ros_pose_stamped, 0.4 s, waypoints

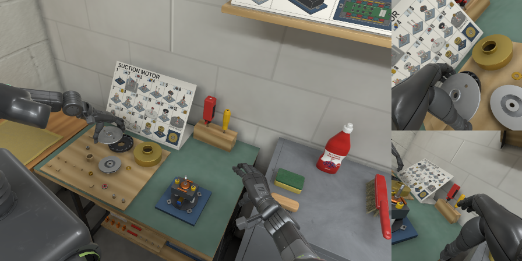R 558 -183 152, 33 56 -76, 49 59 64, 96, tips 15 -12 123, 21 106 124, 4 106 125, -13 107 122, -28 104 102. L 473 388 90, 0 -5 -100, -98 19 -1, 96, tips 12 14 121, 22 -108 121, 3 -108 122, -13 -103 120, -29 -106 101. Base. Camera -17 -388 868, 63 44 -64, 62 -79 7
right_pose: {position: {x: 0.5579, y: -0.1827, z: 0.1519}, orientation: {x: 0.304, y: 0.888, z: 0.337, w: 0.071}}
right_gripper: {position: 0.0960}
right_thumb: {thumb_x: 0.0149, thumb_y: -0.0121, thumb_z: 0.1231}
right_index: {index_x: 0.0211, index_y: 0.1057, index_z: 0.1242}
right_middle: {middle_x: 0.0040, middle_y: 0.1063, middle_z: 0.1253}
right_ring: {ring_x: -0.0125, ring_y: 0.1067, ring_z: 0.1216}
right_little: {little_x: -0.0281, little_y: 0.1044, little_z: 0.1022}
left_pose: {position: {x: 0.4735, y: 0.3883, z: 0.0899}, orientation: {x: 0.636, y: -0.771, z: 0.021, w: 0.015}}
left_gripper: {position: 0.0960}
left_thumb: {thumb_x: 0.0121, thumb_y: 0.0143, thumb_z: 0.1209}
left_index: {index_x: 0.0219, index_y: -0.1078, index_z: 0.1207}
left_middle: {middle_x: 0.0030, middle_y: -0.1077, middle_z: 0.1216}
left_ring: {ring_x: -0.0134, ring_y: -0.1027, ring_z: 0.1200}
left_little: {little_x: -0.0287, little_y: -0.1058, little_z: 0.1013}
base: {forward: 0.0000, left: 0.0000, turn_left: 0.000}

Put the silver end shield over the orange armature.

right_pose: {position: {x: 0.5582, y: -0.1831, z: 0.1519}, orientation: {x: 0.304, y: 0.888, z: 0.337, w: 0.071}}
right_thumb: {thumb_x: 0.0149, thumb_y: -0.0120, thumb_z: 0.1231}
right_ring: {ring_x: -0.0126, ring_y: 0.1067, ring_z: 0.1216}
left_pose: {position: {x: 0.4762, y: 0.2265, z: 0.1241}, orientation: {x: 0.673, y: -0.739, z: 0.029, w: 0.015}}
left_gripper: {position: 0.0923}
left_thumb: {thumb_x: 0.0105, thumb_y: 0.0113, thumb_z: 0.1215}
left_index: {index_x: 0.0219, index_y: -0.1072, index_z: 0.1207}
left_middle: {middle_x: 0.0029, middle_y: -0.1057, middle_z: 0.1219}
left_ring: {ring_x: -0.0127, ring_y: -0.0995, ring_z: 0.1205}
left_little: {little_x: -0.0294, little_y: -0.1082, little_z: 0.1001}
base: {forward: -0.0001, left: -0.0001, turn_left: 0.000}
